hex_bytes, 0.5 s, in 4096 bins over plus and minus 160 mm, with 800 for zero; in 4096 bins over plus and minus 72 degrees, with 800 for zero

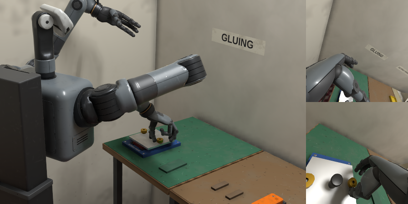R 62 809 1681, 7 100 0, 99 -6 14, 50, tips 17 14 124, 27 80 125, 6 80 125, -13 40 66. L -91 389 1864, 68 39 -63, -56 -29 -78, 96, tips 17 13 122, 29 -106 123, 6 -107 125, -18 -107 121. Camera 866, 1 36 93, 100 -3 0

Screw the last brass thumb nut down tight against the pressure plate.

84578381485B7FF8387B28008008008008008008008008008008008007FD8007FA800800800000800800800800800800800800800800800800
